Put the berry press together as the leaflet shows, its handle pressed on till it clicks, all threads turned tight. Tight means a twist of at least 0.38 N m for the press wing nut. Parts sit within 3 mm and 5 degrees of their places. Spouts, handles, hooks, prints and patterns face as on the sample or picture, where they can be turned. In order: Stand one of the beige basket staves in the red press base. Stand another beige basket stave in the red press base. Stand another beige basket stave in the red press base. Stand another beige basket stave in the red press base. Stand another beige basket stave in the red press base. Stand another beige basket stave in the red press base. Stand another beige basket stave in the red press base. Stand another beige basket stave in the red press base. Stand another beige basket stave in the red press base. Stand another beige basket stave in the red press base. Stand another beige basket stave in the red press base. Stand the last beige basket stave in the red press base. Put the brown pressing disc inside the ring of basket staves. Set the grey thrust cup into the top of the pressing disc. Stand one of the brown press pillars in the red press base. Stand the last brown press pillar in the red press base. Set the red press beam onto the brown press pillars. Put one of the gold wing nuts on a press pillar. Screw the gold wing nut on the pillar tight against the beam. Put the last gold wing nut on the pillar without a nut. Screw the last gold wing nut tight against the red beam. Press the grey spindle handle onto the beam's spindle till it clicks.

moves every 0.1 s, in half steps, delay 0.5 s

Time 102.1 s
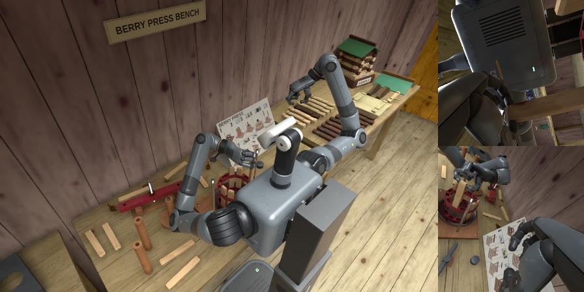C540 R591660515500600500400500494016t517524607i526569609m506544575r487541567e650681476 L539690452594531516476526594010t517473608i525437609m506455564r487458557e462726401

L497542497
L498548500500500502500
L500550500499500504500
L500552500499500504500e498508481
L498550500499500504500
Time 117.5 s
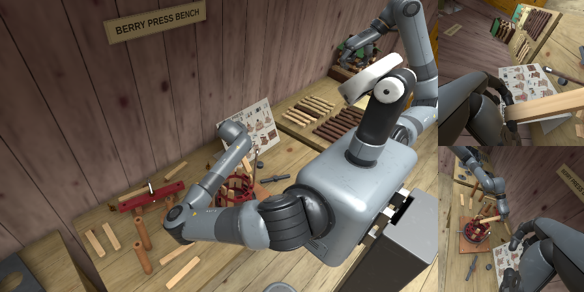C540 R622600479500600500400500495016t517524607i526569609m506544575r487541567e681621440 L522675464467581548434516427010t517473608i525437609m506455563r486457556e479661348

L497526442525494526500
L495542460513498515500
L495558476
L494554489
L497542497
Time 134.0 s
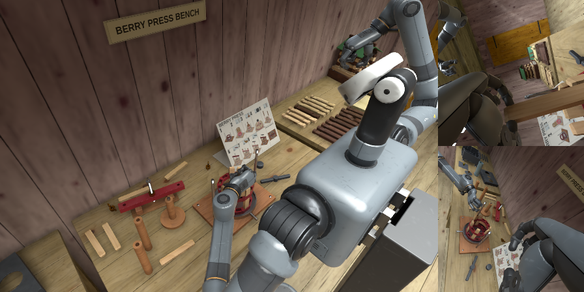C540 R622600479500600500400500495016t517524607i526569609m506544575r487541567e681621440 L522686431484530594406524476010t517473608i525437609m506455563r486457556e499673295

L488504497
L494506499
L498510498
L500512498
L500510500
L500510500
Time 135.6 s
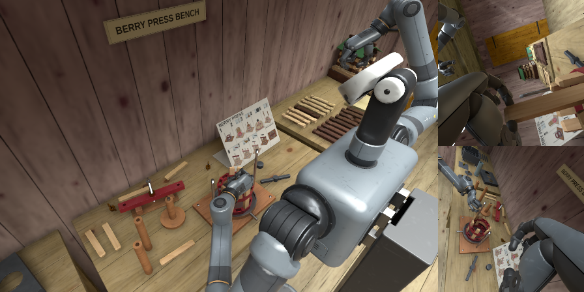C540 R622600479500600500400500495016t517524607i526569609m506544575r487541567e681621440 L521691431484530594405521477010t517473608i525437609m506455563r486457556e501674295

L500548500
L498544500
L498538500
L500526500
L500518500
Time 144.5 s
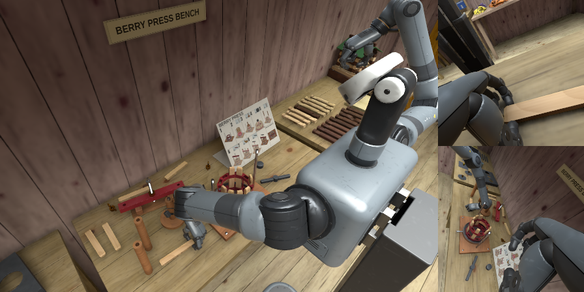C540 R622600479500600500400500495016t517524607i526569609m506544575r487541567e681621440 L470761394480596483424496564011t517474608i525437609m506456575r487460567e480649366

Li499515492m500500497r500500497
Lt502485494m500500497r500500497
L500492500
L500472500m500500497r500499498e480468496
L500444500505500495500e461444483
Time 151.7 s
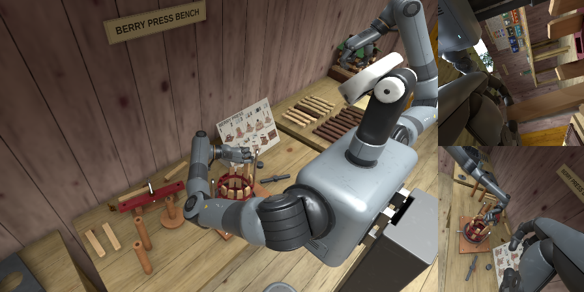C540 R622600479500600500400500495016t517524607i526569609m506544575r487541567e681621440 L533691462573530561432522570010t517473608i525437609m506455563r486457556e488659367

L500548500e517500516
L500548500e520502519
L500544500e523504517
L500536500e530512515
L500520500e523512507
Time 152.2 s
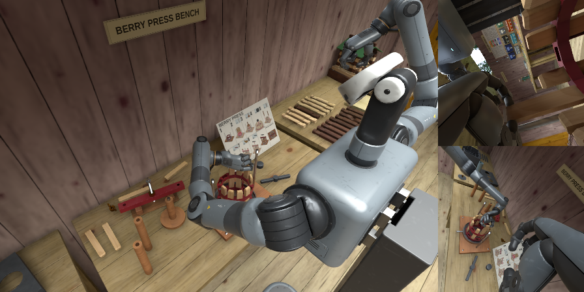C540 R622600479500600500400500495016t517524607i526569609m506544575r487541567e681621440 L534701459576528559436517574010t517473608i525437609m506455563r486457556e491661369

hold
hold
hold
hold
L500500500t503489496i499512494
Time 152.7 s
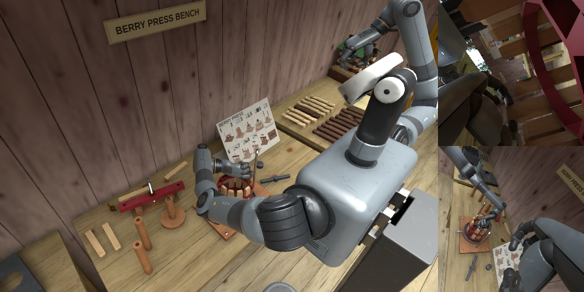C540 R622600479500600500400500495016t517524607i526569609m506544575r487541567e681621440 L534711460576527559436518574010t517473608i525437609m506455563r486457556e497663373

Lt501496499i500504498
L500500500t500501500i500499500
Lt500502500i500499500
Lt500502500i500499500
Lt500503500i500498500
Lt500504500i500496500
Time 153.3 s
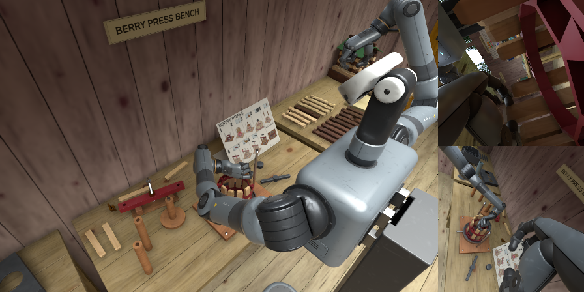C540 R622600479500600500400500495016t517524607i526569609m506544575r487541567e681621440 L534711460576528559435517574010t517473608i525437609m506455563r486457556e497663373

Lt500502500m500500501r500500501
Lt500499500m500501505r500501505
Lm500500506
Lt500499499m500500506r500501505
Lm500500506r500501505
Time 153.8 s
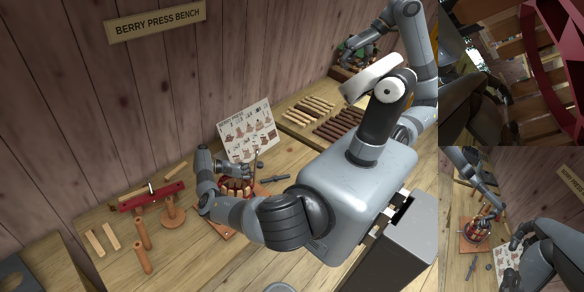C540 R622600479500600500400500495016t517524607i526569609m506544575r487541567e681621440 L534711460576528559435517574015t517476608i526434609m506455563r486457556e497663373

Lm500501505r500501505
hold
hold
L500478500m500500501
L500450500t500502500i500497499
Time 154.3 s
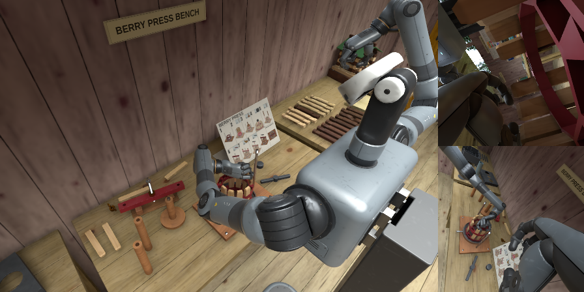C540 R622600479500600500400500495016t517524607i526569609m506544575r487541567e681621440 L534711460576528559435517574017t517477608i526432610m506456570r487459562e497663373

L498418500t500504500i500496499
L498396498e460490467
L498392498500496500500i500498500e458486468
L495404497498492502500
L487440493495480505500
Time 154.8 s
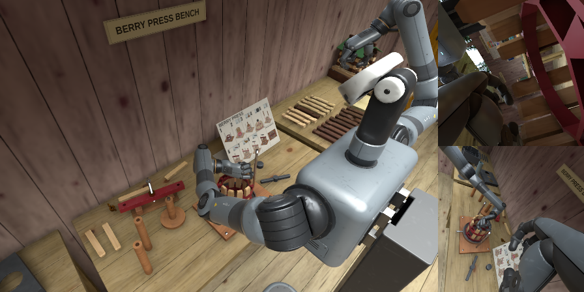C540 R622600479500600500400500495016t517524607i526569609m506544575r487541567e681621440 L534708460576528559435517574016t517477607i526431609m506457575r487459566e495663370

L477474493490468510500
L470492489487460512500
L464494488485454511500e464492424
L462496487481448512500
L460496487477446511500
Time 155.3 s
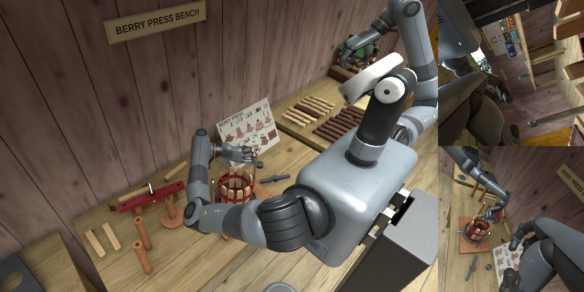C540 R622600479500600500400500495016t517524607i526569609m506544575r487541567e681621440 L533682460572530563431517571022t517480607i526427609m506456575r487459566e485661360

L459498489476444507500
L461498491476442505500
L461498493475442503500
L459498493475444501500
L459500493476444497500
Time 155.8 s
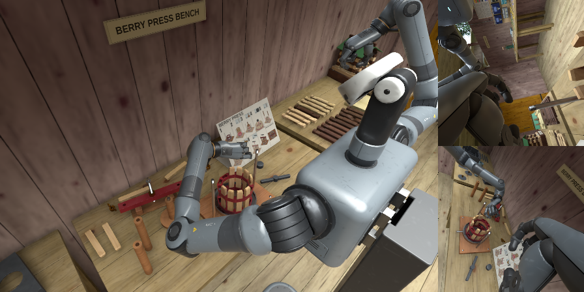C540 R622600479500600500400500495016t517524607i526569609m506544575r487541567e681621440 L522681457536548580407515533022t517480607i526427609m506456575r487459566e475658340

L458500495477442495500e509520486
L458504497475440490500
L456506496476440489500
L454506496478442487500
L451508497479442485500
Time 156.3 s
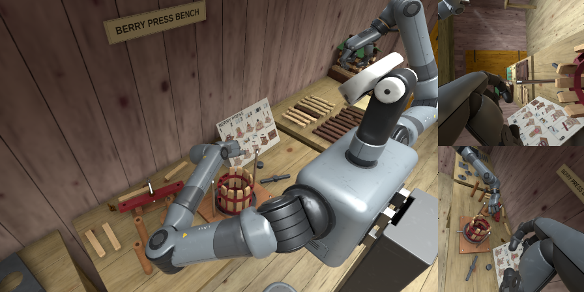C540 R622600479500600500400500495016t517524607i526569609m506544575r487541567e681621440 L510682455492568573403513478022t517480607i526427609m506456575r487459566e468648330

L451510497479440483500
L449512497482440482500
L452514495484442480500
L454516496487442477500
L452518495491442475500
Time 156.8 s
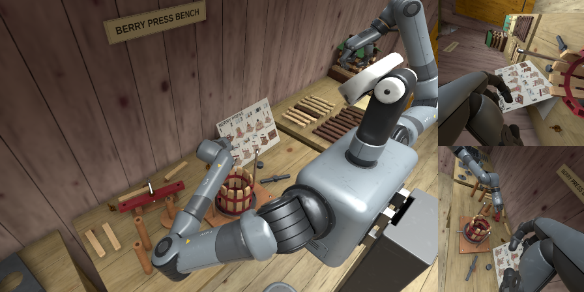C540 R622600479500600500400500495016t517524607i526569609m506544575r487541567e681621440 L497683453467583544431511429022t517480607i526427609m506456575r487459566e474658331

L452520494493442476500
L454522494495444476500
L456526494497444475500
L459530493502442474500
L462534494504444474500
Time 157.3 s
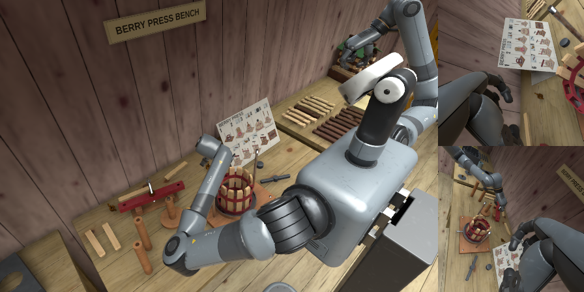C540 R622600479500600500400500495016t517524607i526569609m506544575r487541567e681621440 L484687451470595512480506402022t517480607i526427609m506456575r487459566e479664336

L467538493505444477500
L469540493509444477500
L475542494511444478500
L483542494513448480500
L489540493514452485500
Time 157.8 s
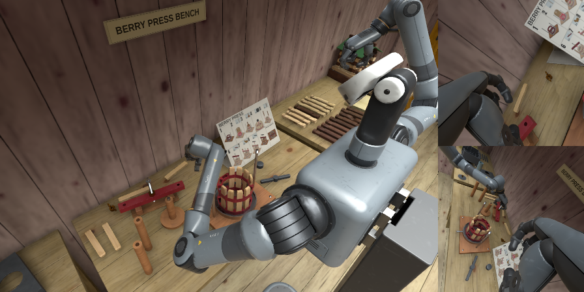C540 R622600479500600500400500495016t517524607i526569609m506544575r487541567e681621440 L473694449492600499535502406022t517480607i526427609m506456575r487459566e485670339

L493536496513458488500
L497530497512464490500
L498526498510470492500
L498516498505482495500
hold
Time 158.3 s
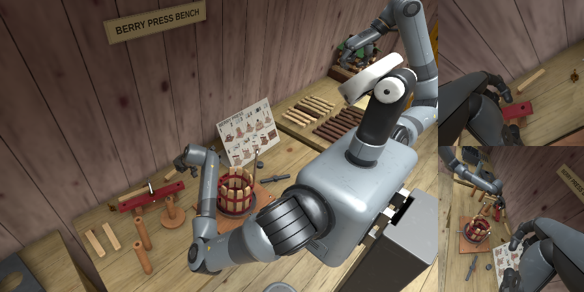C540 R622600479500600500400500495016t517524607i526569609m506544575r487541567e681621440 L467706447512599509576497436022t517480607i526427609m506456575r487459566e494678339

hold
B501500500
B509500500
B523500500
B538500500
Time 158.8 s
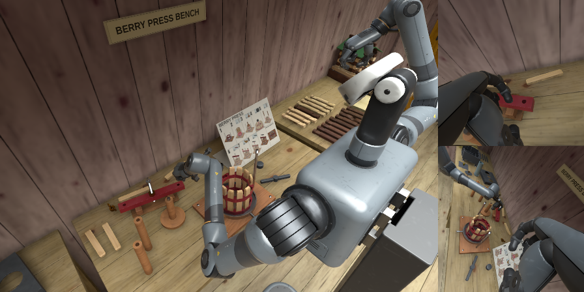C540 R622600479500600500400500495016t517524607i526569609m506544575r487541567e681621440 L466712447515597521590495458022t517480607i526427609m506456575r487459566e500681339

B549500499
B552500499
B548500500
B538500500
B523500500
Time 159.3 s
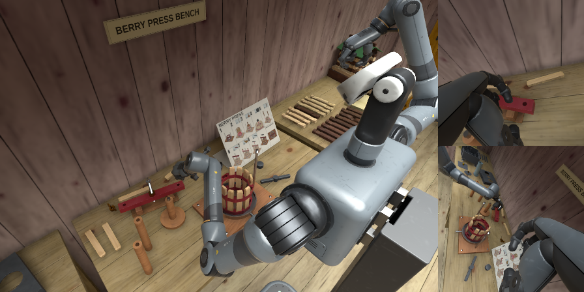C540 R620600482499600501400499495016t517524607i526569609m506544575r487541567e675621447 L463711451514597522590496457022t517480607i526427609m506456575r487459566e494681346

hold
hold
hold
hold
hold
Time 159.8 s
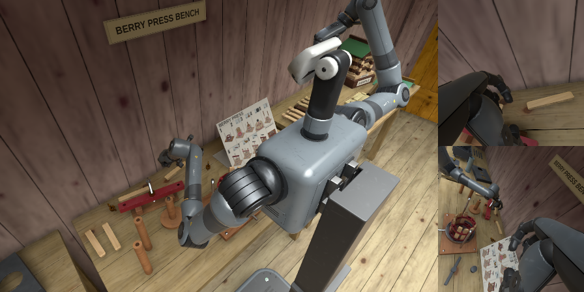C540 R600601504500600500400500495016t517524607i526569609m506544575r487541567e660621464 L444713472515597520590494457022t517480607i526427609m506456575r487459566e479681363

hold
hold
hold
hold
hold
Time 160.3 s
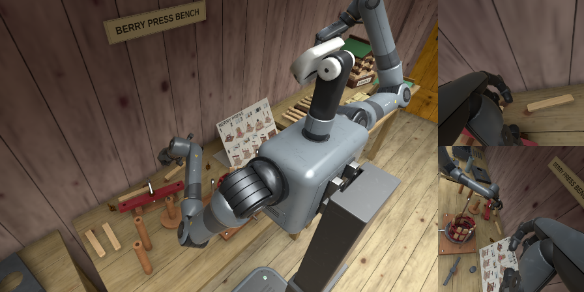C540 R603600502500600501400500495016t517524607i526569609m506544575r487541567e661621464 L446711471515597521590496457022t517480607i526427609m506456575r487459566e480681363

R498504502 L500504502
R497514503e500514500 L498516502e500514500
R498530502e500528500 L498530502e500530500
R500542500e500542500 L500542500e500540500
R502550498e500550498 L502550498e502542498
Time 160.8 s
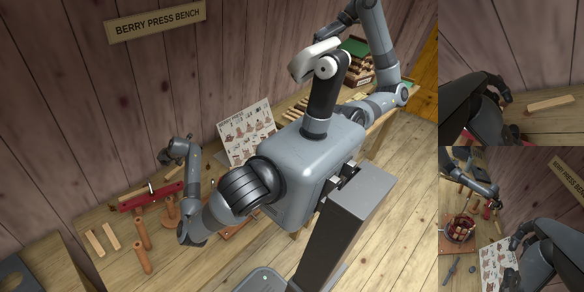C540 R602600502500600500400500495016t517524607i526569609m506544575r487541567e661621464 L446712471515597521590495457022t517480607i526427609m506456575r487459566e479681363

R502546498e500546498 L500546498e502542498
R500540500e500540500 L500540500e500540500
R498538500e500538500 L500540500e500540500
R498540500e500540500 L500542500e500540500
R500534500e500536502 L500534500e498540502
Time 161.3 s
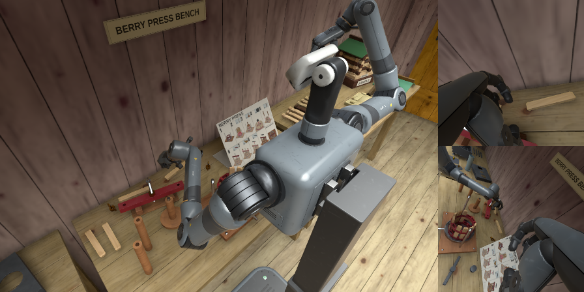C540 R602608503500600500400500495016t517524607i526569609m506544575r487541567e661629464 L445719471515597521590495457022t517480607i526427609m506456575r487459566e480689363

R500518500e497522503 L500518500e498532502
hold
R500500498
hold
hold
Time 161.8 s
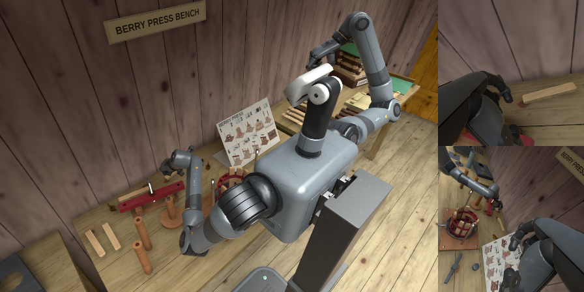C540 R602619503500600500400500495016t517524607i526569609m506544575r487541567e661640464 L445731471515597521590495457022t517480607i526427609m506456575r487459566e480700363

R500500500 L497504503
L481518522
L462534543
L454542551
L451542553
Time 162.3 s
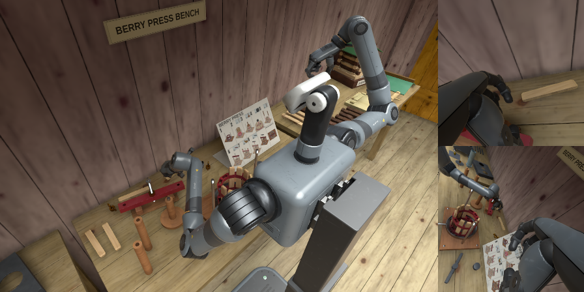C540 R602621502500600500400500495016t517524607i526569609m506544575r487541567e661641464 L445732471515597521590495457022t517480607i526427609m506456575r487459566e480702363

L456540550
L459536544
L470528534
L476520523
L487512513
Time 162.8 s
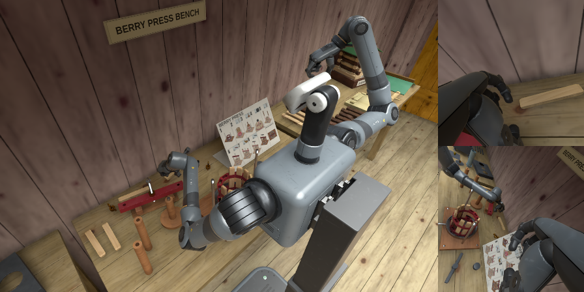C540 R602621503500600500400500495016t517524607i526569609m506544575r487541567e661641464 L437740480515597520590495457022t517480607i526427609m506456575r487459566e477698374

hold
hold
hold
L500524500
L500548500502500500500
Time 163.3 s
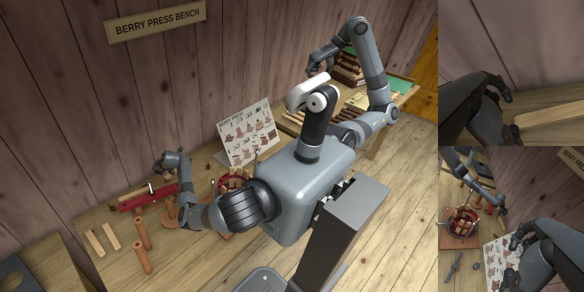C540 R602621503500600500400500495016t517524607i526569609m506544575r487541567e661641464 L429747490515597520590495457022t517480607i526427609m506456575r487459566e477692385

L502550500
L500540498
L500534498
L502528498
L500516500
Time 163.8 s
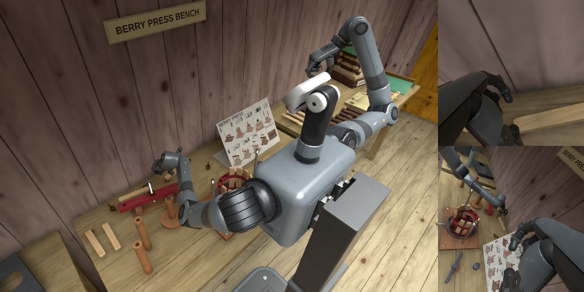C540 R602621502500600500400500495016t517524607i526569609m506544575r487541567e661641464 L429751490515597521590495457022t517480607i526427609m506456575r487459566e478692387

hold
hold
Lt500497500i500502500
Lt500495500i499505500
hold
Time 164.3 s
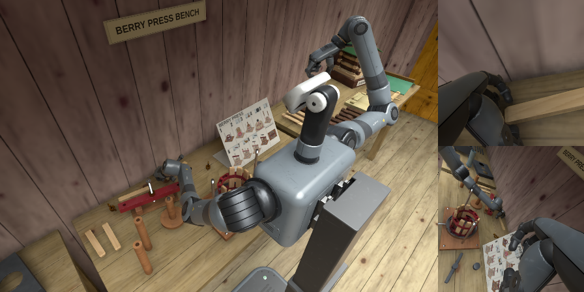C540 R602621503500600500400500495016t517524607i526569609m506544575r487541567e660641464 L429761490515597522590496457022t517480607i526427609m506456575r487459566e480692389

Lt500497500i499505500
Li499505500
Lt500498500i499505500
Lt500498500i500505500
Lt500499499i500502499
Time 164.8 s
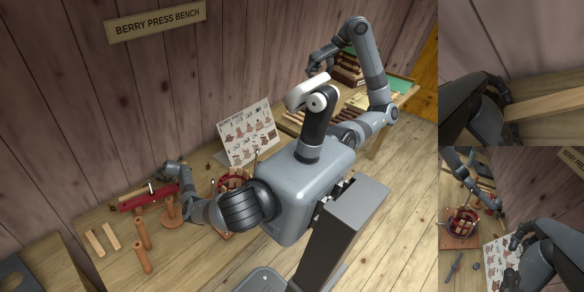C540 R602621503500600500400500495016t517524607i526569609m506544575r487541567e661641464 L429761490515597522590496457016t517476607i526431609m506456575r487459566e480692389

Lt501493497i500506496m500500497r500500498
Lt501487495i499511493r500500497
Lt502486495i499512493m500500497r500500497
Lt502486495i499515493m500500497r500500497
Lt502486495m500500497r500500497
Lm500500497r500500497
Lm500500497r500500497
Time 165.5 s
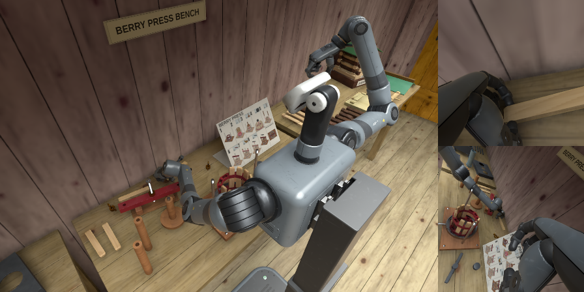C540 R602621503500600500400500495016t517524607i526569609m506544575r487541567e661641464 L429761490515597522590496457010t517473607i525437608m506456573r487459565e480692389

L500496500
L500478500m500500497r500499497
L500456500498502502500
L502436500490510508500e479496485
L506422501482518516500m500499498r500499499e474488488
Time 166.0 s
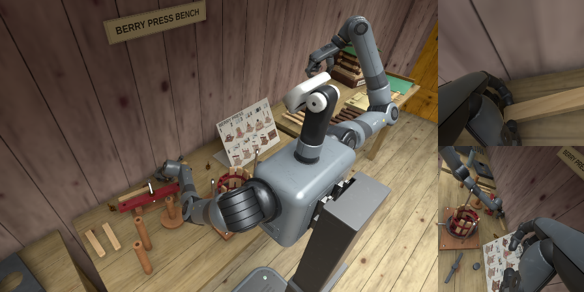C540 R602621503500600500400500495016t517524607i526569609m506544575r487541567e661641464 L429761490515597522590496457010t517473608i525437609m506456569r487459560e480692389

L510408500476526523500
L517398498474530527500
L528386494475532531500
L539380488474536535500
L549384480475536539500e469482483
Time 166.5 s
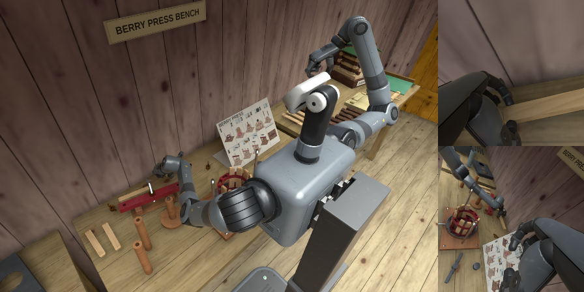C540 R602621503500600500400500495016t517524607i526569609m506544575r487541567e660641464 L429750490511598516588498453010t516473608i525437609m506456565r487458557e476691386

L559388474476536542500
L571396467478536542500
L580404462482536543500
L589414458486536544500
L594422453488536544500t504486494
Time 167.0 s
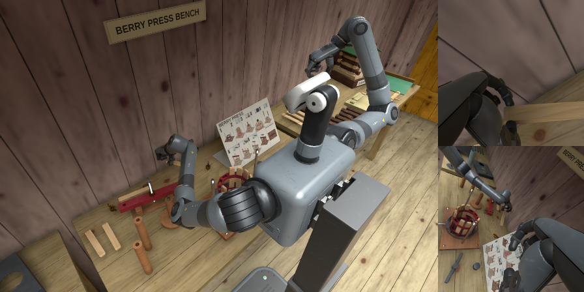C540 R602621503500600500400500495016t517524607i526569609m506544575r487541567e661641464 L435721487483598494570508429010t516473608i525437609m506455564r486457556e469687383

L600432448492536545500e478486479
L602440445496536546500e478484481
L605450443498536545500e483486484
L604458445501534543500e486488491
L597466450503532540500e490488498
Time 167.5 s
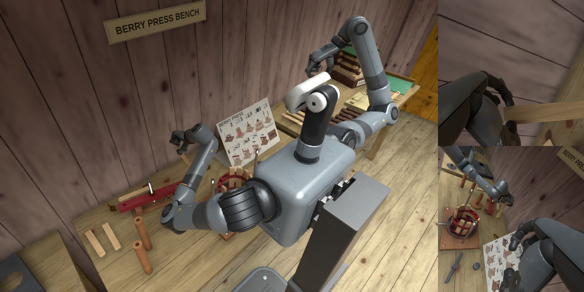C540 R602621503500600500400500495016t517524607i526569609m506544575r487541567e661641464 L455694477442581493536517408010t516473608i525437609m506455564r486457556e463685377

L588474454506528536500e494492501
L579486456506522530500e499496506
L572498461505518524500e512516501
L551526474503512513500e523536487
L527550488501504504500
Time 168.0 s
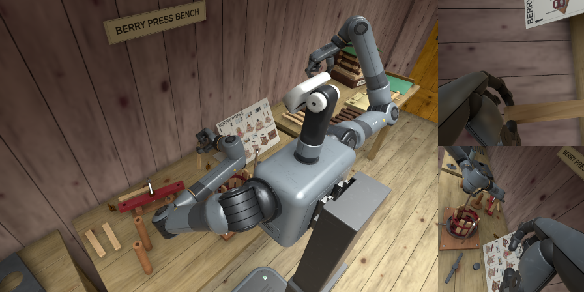C540 R602621503500600500400500495016t517524607i526569609m506544575r487541567e661641464 L482679463415550516495523403010t516473608i525437609m506455564r486457556e458681373

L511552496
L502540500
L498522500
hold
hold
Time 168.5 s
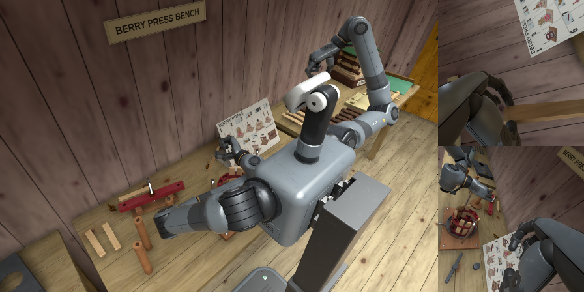C540 R602621503500600500400500495016t517524607i526569609m506544575r487541567e660641464 L499679454411531533474524406010t516473608i525437609m506455564r486457556e461686371

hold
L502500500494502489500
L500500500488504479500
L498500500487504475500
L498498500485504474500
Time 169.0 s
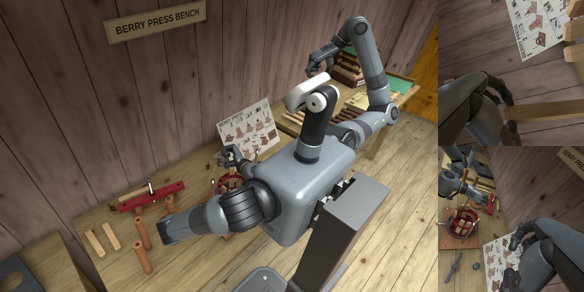C540 R602621503500600500400500495016t517524607i526569609m506544575r487541567e660641464 L500686453411531533474524406010t516473608i525437609m506455564r486457556e462687369

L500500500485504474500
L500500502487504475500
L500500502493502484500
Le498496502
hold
